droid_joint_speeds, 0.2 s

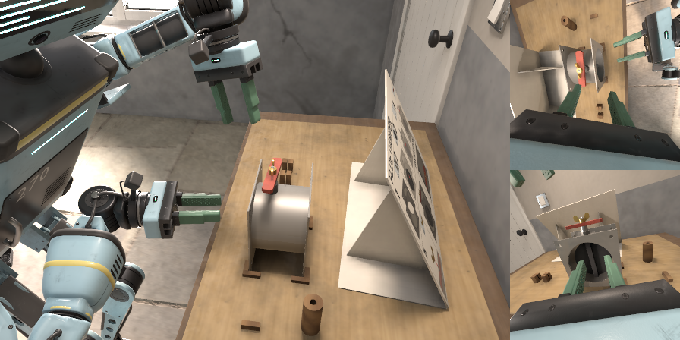R joints 87 28 -86 136 -31 -87 -103, 482 -21 132, 96 28 -1, 28 -96 0, 35. L joints 144 24 -79 95 -81 96 -32, 516 56 290, 27 -12 -95, -92 25 -29, 50. Torso joints 329. Base. Camera 704 -557 637, -21 78 -59, 97 25 -1

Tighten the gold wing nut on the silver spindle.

[-0.01, 0.11, -0.01, 0.13, 0.00, 0.04, -0.01, 0.69, 0.03, 0.08, 0.04, 0.18, -0.03, -0.04, 0.11, 0.55, 0.000, 0.000, 0.000, 0.00]
